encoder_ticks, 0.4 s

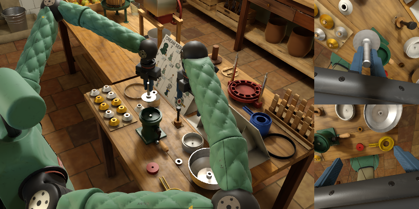R joints 120 47 -89 112 -62 103 -112, 634 -183 393, 0 0 -100, 0 -100 0, 110. L joints 131 42 -120 116 116 -78 90, 668 160 233, 0 0 -100, 44 -90 0, 15. Torso joints 467. Base. Camera 68 -828 1112, 42 64 -65, 84 -55 0
3413,2588,1036,3318,1338,3225,770,110,3533,2527,683,3365,3362,1164,3066,15,467,0,0,2048

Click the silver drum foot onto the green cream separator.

3413,2588,1036,3319,1338,3225,770,110,3540,2465,701,3392,3387,1194,3199,0,467,0,0,2048
